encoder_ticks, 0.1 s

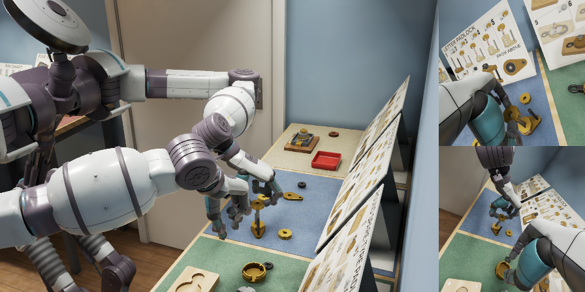R joints 113 45 -77 96 -75 66 148, 750 -87 154, 1 1 -100, 17 98 2, 11, tips 21 36 153, 23 80 155, 8 55 93. L joints 112 43 -87 119 46 -100 102, 705 136 78, 1 1 -100, -87 -49 -2, 17, tips 25 -32 133, 26 -83 135, 9 -55 79. Torso joints 399. Camera 1203 -790 726, -51 76 -40, 84 54 -5
3334,2555,1175,3140,1192,2795,3728,11,21,36,153,23,80,155,8,55,93,3319,2541,1062,3407,2577,907,3204,17,25,-32,133,26,-83,135,9,-55,79,399

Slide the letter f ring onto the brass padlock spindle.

3333,2555,1175,3141,1192,2795,3727,11,21,36,153,23,80,155,9,55,93,3314,2541,1060,3407,2570,910,3206,2,26,-41,130,28,-72,131,9,-55,79,399
